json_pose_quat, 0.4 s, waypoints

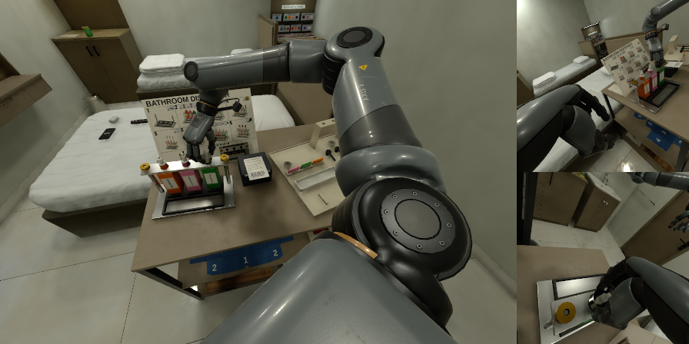R 560 -175 170, 0 -1 -100, -26 97 -1, 26, tips 16 26 123, 26 70 125, 6 68 124, -13 41 58. L 617 356 304, -16 -30 -94, -68 72 -12, 12, tips 17 -26 124, 25 -67 125, 6 -44 75, -13 -40 66. Base. Head -38 48. Camera 112 -48 564, 53 -41 -74, -62 -79 0
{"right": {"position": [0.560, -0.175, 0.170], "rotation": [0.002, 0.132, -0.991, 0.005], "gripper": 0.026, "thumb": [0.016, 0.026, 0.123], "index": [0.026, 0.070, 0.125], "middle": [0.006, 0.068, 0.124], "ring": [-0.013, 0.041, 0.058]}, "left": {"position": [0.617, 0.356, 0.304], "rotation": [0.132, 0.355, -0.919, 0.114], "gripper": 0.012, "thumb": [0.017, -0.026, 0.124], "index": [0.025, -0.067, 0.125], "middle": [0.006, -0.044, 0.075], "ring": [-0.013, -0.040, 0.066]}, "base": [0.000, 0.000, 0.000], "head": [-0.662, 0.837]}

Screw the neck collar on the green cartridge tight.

{"right": {"position": [0.558, -0.175, 0.169], "rotation": [-0.002, -0.244, -0.970, 0.004], "gripper": 0.012, "thumb": [0.019, 0.044, 0.119], "index": [0.025, 0.060, 0.123], "middle": [0.006, 0.061, 0.122], "ring": [-0.013, 0.043, 0.056]}, "left": {"index": [0.026, -0.066, 0.125], "middle": [0.006, -0.043, 0.075]}}
